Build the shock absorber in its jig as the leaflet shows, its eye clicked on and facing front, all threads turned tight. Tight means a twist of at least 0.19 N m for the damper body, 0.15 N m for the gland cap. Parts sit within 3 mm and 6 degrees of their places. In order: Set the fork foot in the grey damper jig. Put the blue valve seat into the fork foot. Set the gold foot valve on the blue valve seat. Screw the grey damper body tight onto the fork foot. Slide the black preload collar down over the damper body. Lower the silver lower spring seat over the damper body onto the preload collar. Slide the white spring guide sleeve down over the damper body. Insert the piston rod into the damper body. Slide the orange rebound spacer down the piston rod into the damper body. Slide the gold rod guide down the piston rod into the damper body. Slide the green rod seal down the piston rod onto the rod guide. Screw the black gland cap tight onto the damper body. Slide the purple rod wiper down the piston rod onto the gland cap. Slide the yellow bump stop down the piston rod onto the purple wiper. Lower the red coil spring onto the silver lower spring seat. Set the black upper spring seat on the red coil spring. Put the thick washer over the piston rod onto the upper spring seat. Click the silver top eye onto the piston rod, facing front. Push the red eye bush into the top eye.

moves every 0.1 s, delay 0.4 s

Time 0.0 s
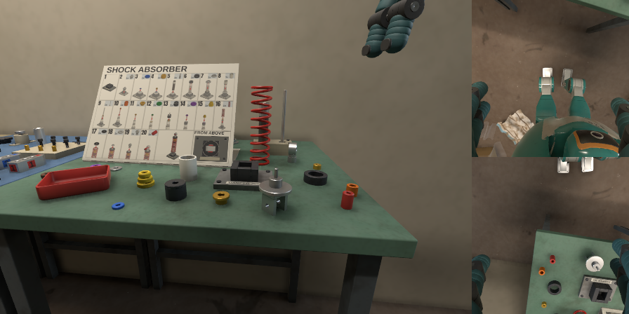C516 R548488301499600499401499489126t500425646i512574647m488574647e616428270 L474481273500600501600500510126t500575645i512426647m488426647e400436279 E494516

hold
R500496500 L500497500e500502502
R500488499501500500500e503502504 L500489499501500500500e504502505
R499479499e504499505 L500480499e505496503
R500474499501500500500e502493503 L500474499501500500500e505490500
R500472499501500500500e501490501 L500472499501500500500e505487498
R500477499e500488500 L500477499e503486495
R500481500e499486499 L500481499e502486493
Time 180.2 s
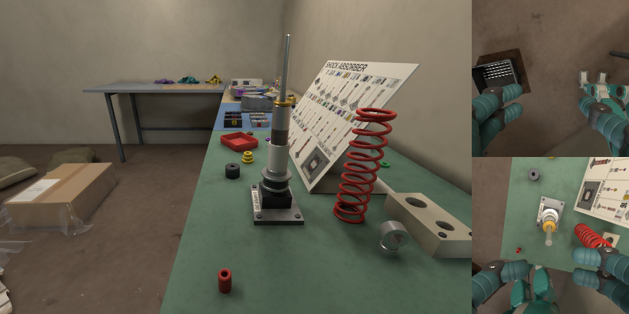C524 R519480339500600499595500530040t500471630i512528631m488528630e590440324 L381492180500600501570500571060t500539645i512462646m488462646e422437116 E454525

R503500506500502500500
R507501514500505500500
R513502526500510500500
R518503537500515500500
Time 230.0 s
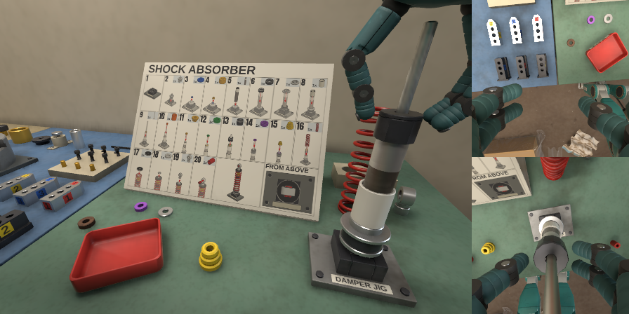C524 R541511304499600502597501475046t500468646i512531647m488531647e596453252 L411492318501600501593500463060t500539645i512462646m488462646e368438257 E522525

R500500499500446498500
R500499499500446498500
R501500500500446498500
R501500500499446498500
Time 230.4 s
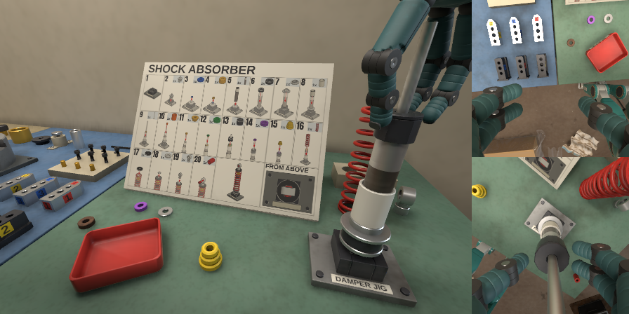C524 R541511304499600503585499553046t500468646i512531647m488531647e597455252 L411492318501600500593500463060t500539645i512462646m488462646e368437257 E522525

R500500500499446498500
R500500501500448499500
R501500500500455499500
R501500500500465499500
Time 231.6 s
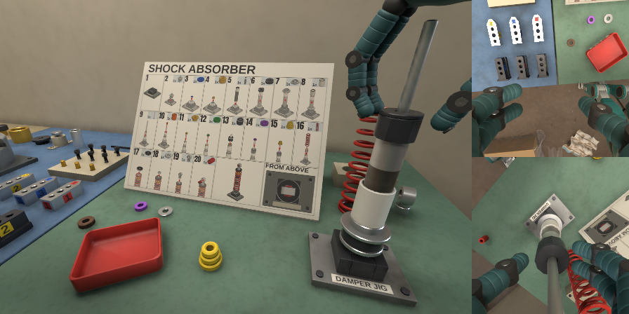C524 R541511304499600502441498581046t500468646i512531647m488531647e597458253 L411492318501600501593500463060t500539645i512462646m488462646e368437257 E522525

Rt500505500i500495500m500499500
R500501500500502500500t500500499i500495500
R500501500500513500500t500505498i500497499m500494498
R500501500500526500500t500514495i500491497m500486496
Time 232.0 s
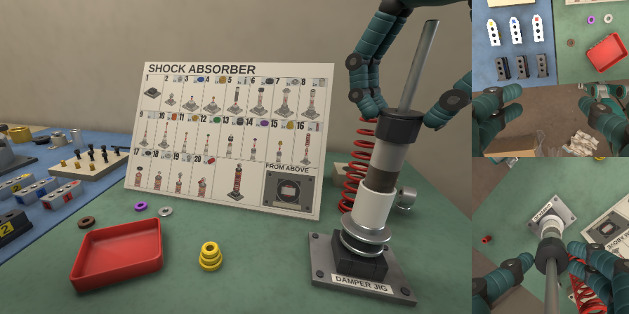C524 R541511304500600500441500581034t500474646i512525646m488525647e596458254 L411492318501600500593500463060t500539645i512462646m488462646e368437257 E522525

R500500500500539500500t500520494i500487496m500483495e499495499
R499500500500547500500t500519494i500488496
R499500501501551500500
R499500501501552501500t500517494i500488496m500483495
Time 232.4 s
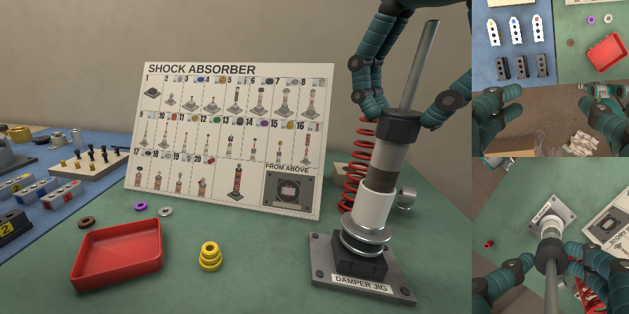C524 R541511304500600500452500588031t500475645i512522647m488524647e596458254 L411492318501600501593500463060t500539645i512462646m488462646e368437257 E522525

R500500501501552501500
R500500501501551500500e499494500
R500500501500551500500
R500500501500552500500
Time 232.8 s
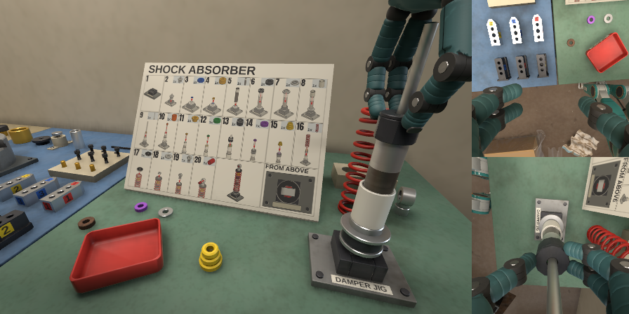C524 R541511304501600500511500599029t500477645i512522646m488524647e595457254 L411492318501600500593500463060t500539645i512462646m488462646e368438257 E522525

R500500501501552500500
R500500501501552500500
R501500501501552500500e500493499
R501500500501552500500
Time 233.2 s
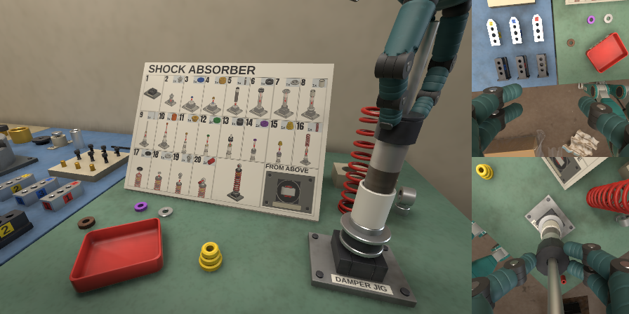C524 R541511304500600499583500555029t500477645i512522646m488524647e595455254 L411492318501600500593500463060t500539645i512462646m488462646e368438257 E522525

R501500500501551500500
R501500500501551500500
R501500500500552500500
R501500500500552500500e499492498
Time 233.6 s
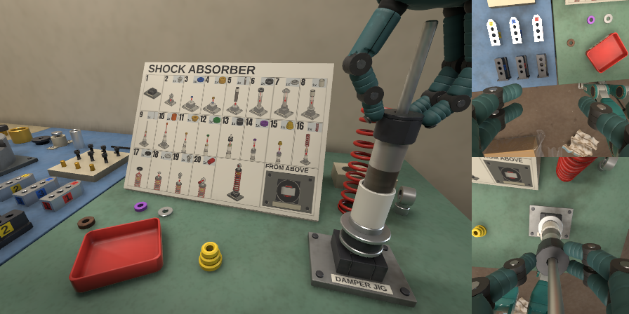C524 R541511305500600500598500480029t500477645i512522646m488524647e594453254 L411492318501600500593500463060t500539645i512462646m488462646e368437257 E522525

R501500500501552500500
R501500500501552500500
R501500499501551500500
R501500500501551500500
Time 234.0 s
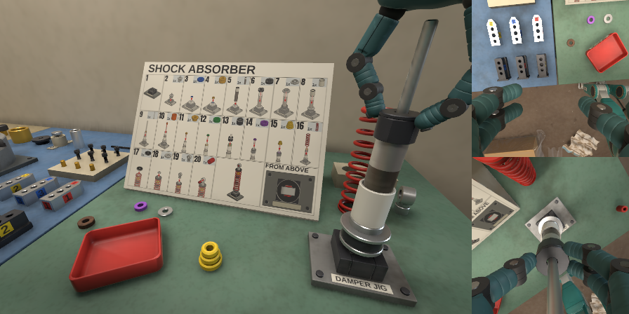C524 R541511305500600499556500417029t500477645i512522646m488524647e594451253 L411492318501600501593500463060t500539645i512462646m488462646e368437257 E522525

R501500500501552500500
R501500499501552500500e498491498
R500500499501552500500
R500500499500551500500
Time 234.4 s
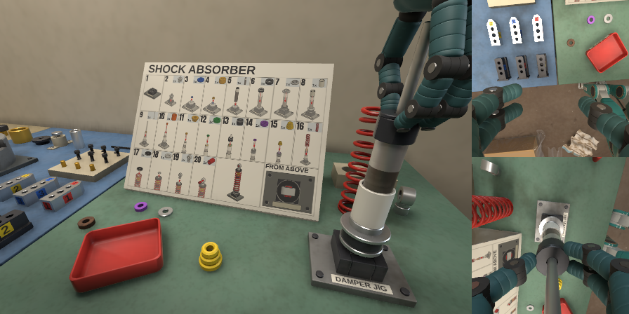C524 R542511305500600500483500401029t500477645i512522646m488524647e594448252 L411492318501600501593500463060t500539645i512462646m488462646e368438257 E522525

R500500499500551500500
R500500499501552500500
R500500499501552500500e498490498
R500500500501548500500
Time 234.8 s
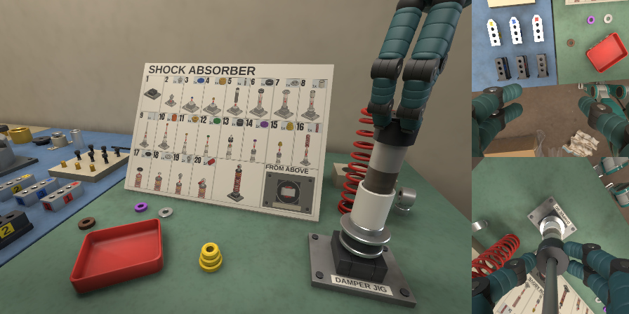C524 R542512304500600500418500442029t500477645i512522646m488524647e594445252 L411493318501600501593500463060t500539645i512462646m488462646e368438257 E522525

R500500500501530500500t500518493i500487496
R501500500500511500500t500517494i500488496
hold
hold
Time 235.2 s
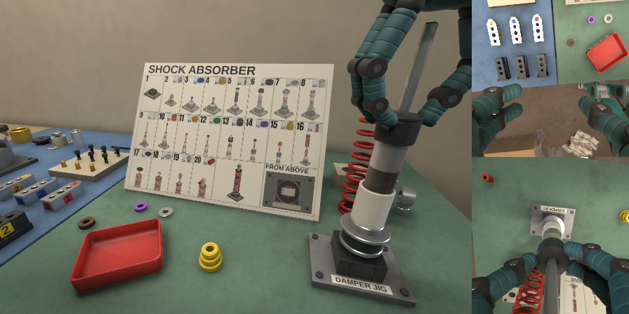C524 R541511304500600500401500515029t500477645i512522646m488524647e593442251 L411492318501600500593500463060t500539645i512462646m488462646e368438257 E522525

R500500500500502500500t500513495i500491497m500487496
R500500500500505500500t500504499i500497499m500496499
R500500500500507500500t500499500i500501500m500501500
Rt500498500i500502500m500502500
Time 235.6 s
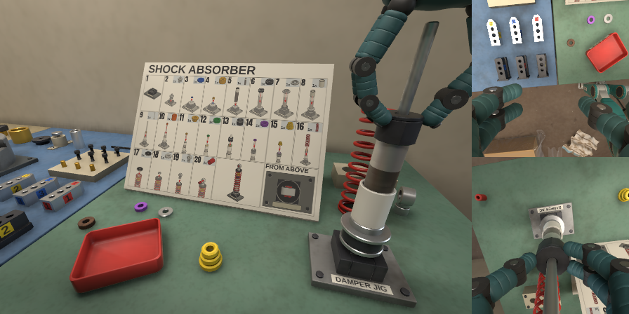C524 R542511304500600500405500533029t500477645i512522646m488524647e592441251 L411492318501600501593500463060t500539645i512462646m488462646e368438257 E522525

R501500500500490500500t500497500i500503500m500503500
R501500500500474499500t500496500i500504500m500504500
R501501501499460499500t500494500i500507500m500506500
R501500501499451500500t500495500i500507500m500504500
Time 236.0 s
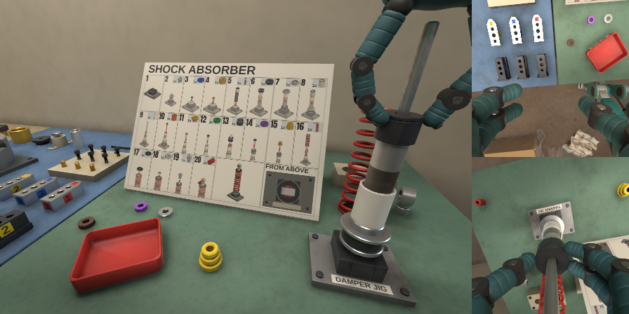C524 R541511304500600500408500540032t500476645i512523646m488526647e592441251 L411492318501600501593500463060t500539645i512462646m488462646e368438257 E522525

R501500501499447500500i500504500m500502500
R501500501499446500500
R500500501499446500500t500499500
R500500501500447500500
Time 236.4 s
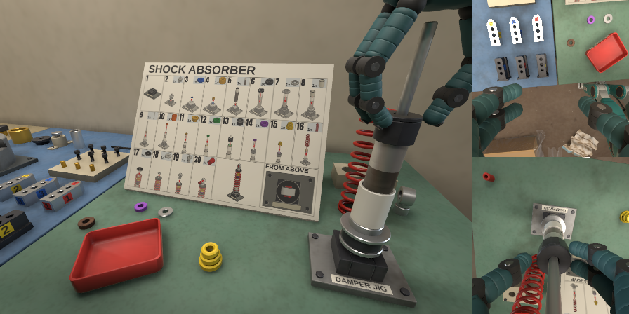C524 R542512304500600500400500496042t500470645i512529646m488530647e593442251 L411492318501600501593500463060t500539645i512462646m488462646e368438257 E522525

R499500502500446500500
R499501501499446500500
R499500501499447500500e499503502
R499500502500447500500
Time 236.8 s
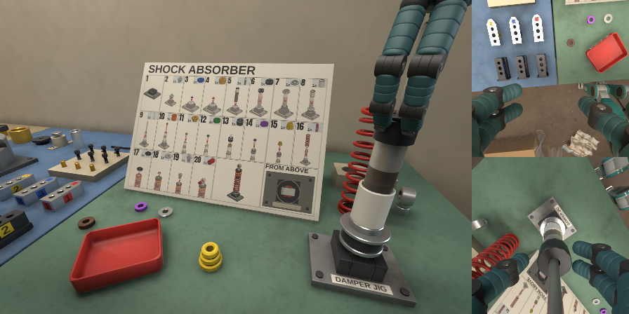C524 R542511304500600500434500425046t500468645i512531646m488531647e594446252 L411492318501600501593500463060t500539645i512462646m488462646e368438257 E522525

R499500501500446500500
R499500501499446500500
R499500501499446499500
R498500500500446500500
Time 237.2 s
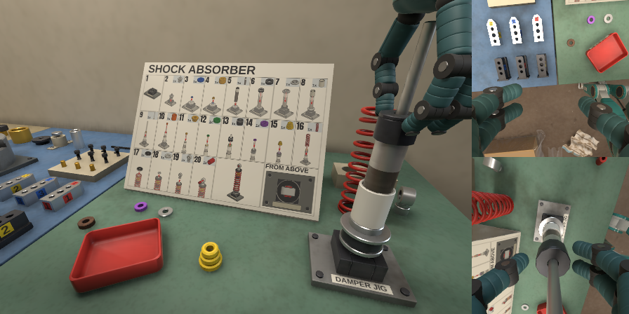C524 R542511305500600500508500400046t500468645i512531646m488531647e594449252 L411492318501600500593500463060t500539645i512462646m488462646e368438257 E522525

R498500499500446500500
R499500499499446500500
R499500500499447500500
R498500500500447500500
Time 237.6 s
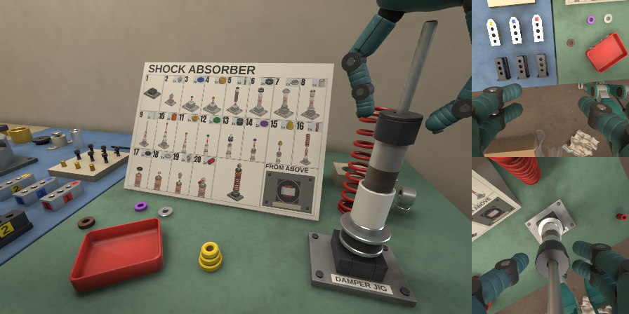C524 R541511306500600500578500437046t500468645i512531646m488531647e594451253 L411492318501600501593500463060t500539645i512462646m488462646e368438257 E522525

R498500499500446500500
R499500498499446499500
R500500498499446499500
R500501499499446500500
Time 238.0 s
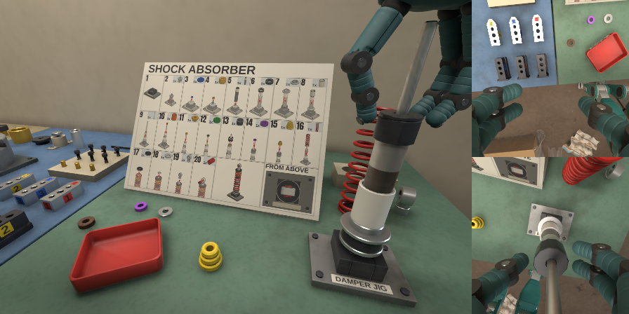C524 R541511305500600500599500513046t500468645i512531646m488531647e594454254 L411492318501600501593500463060t500539645i512462646m488462646e368438257 E522525

R500501499499446500500e501501499
R500500498499446500500
R500499498499447500500
R501500499499448500500
